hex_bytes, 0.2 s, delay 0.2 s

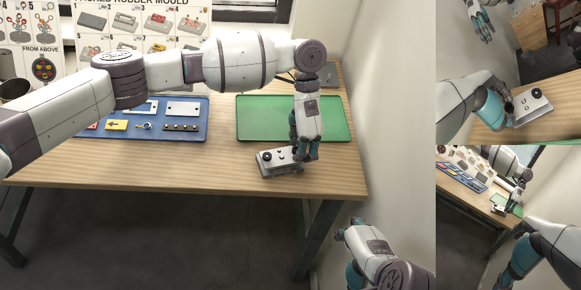R 253 739 265, 0 100 0, 10 0 100, 119, tips 21 -14 152, 30 130 154, 6 130 155. L 222 850 641, -3 100 2, -26 -3 97, 29, tips 21 -34 153, 34 -83 154, 9 -83 154. Base. Camera 916, 1 79 61, 100 -1 0

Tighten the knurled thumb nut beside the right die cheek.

800800800800800800000800800800800800800800800800805801800814805419C23800800800800800800800800800800800800
